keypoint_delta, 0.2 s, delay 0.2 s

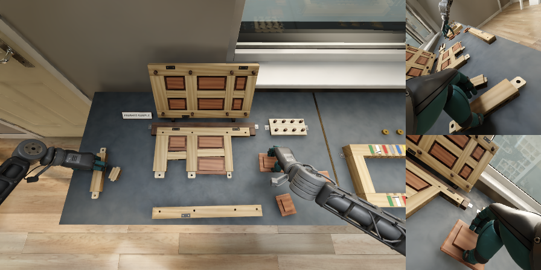R 288 709 160, 0 100 2, 3 -2 100, 43, tips 15 14 124, 24 72 125, 7 72 125, -10 42 56. L -457 739 137, -1 100 0, -100 -1 -2, 42, tips 16 -18 124, 24 -76 125, 6 -75 125, -10 -40 66. Base. Head 0 69. Camera 785, 0 93 36, 100 0 0

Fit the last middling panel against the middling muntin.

R401500473500499516498500486t501514498i499491498m500493498r500500501 L500500500495500499504500500t500500500i500500500m500499500r500500500 B500500500 E500500
